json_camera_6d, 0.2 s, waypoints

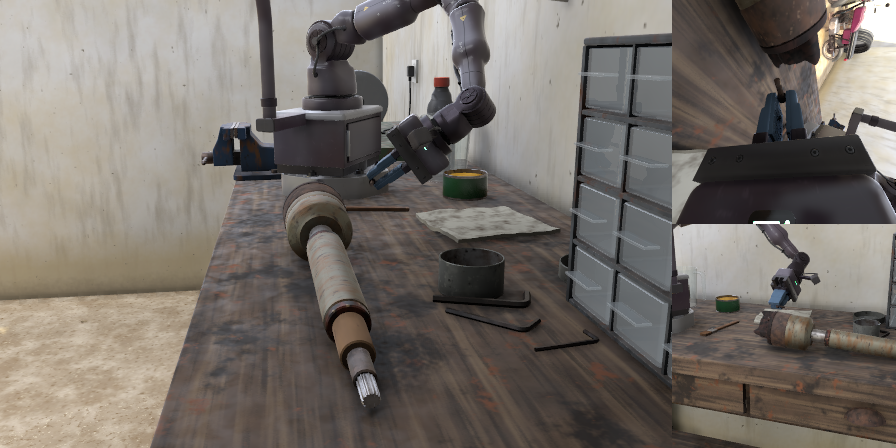R 67 -75 1045, -79 56 24, -60 -79 -10, 9. Camera 1169, -2 -97 -25
{"arm": {"position": [0.067, -0.075, 1.045], "rotation": [-0.132, 0.226, -0.965, -0.598, -0.795, -0.104], "gripper": 0.009}}

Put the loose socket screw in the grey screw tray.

{"arm": {"position": [0.092, -0.077, 1.030], "rotation": [-0.361, 0.133, -0.923, -0.634, -0.761, 0.138], "gripper": 0.000}}
